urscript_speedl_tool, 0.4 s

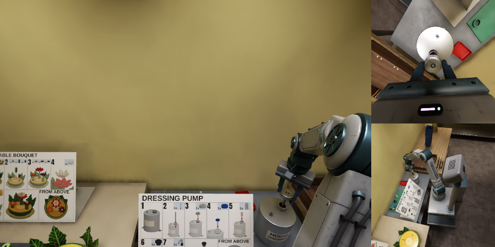R 393 570 483, 0 100 -1, -74 1 68, 45. Base. Camera 813, 0 48 88, 100 0 0

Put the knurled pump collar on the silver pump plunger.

speedl(in_tool([-0.003, 0.004, 0.124, 0.00, 0.00, 0.00]), a=5)
rq_move(174)
set_base([0.000, 0.000, 0.000])
